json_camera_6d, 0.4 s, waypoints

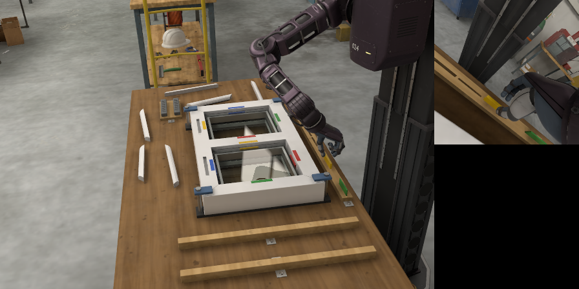R 343 25 1423, 6 85 52, 99 -11 8, 19, tips 13 23 105, 20 55 105, 5 55 106, -8 34 56, -18 33 50. Base. Camera 1675, -5 -85 -52
{"arm": {"position": [0.343, 0.025, 1.423], "rotation": [-0.125, -0.508, 0.853, 0.990, -0.113, 0.078], "gripper": 0.019, "thumb": [0.013, 0.023, 0.105], "index": [0.020, 0.055, 0.105], "middle": [0.005, 0.055, 0.106], "ring": [-0.008, 0.034, 0.056], "little": [-0.018, 0.033, 0.050]}, "base": [0.000, 0.000, 0.000]}

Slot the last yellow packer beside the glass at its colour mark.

{"arm": {"position": [0.343, 0.043, 1.434], "rotation": [-0.121, -0.508, 0.853, 0.991, -0.112, 0.074], "gripper": 0.019, "thumb": [0.013, 0.023, 0.105], "index": [0.020, 0.055, 0.106], "middle": [0.005, 0.055, 0.106], "ring": [-0.008, 0.034, 0.056], "little": [-0.018, 0.033, 0.051]}, "base": [0.000, 0.000, 0.000]}
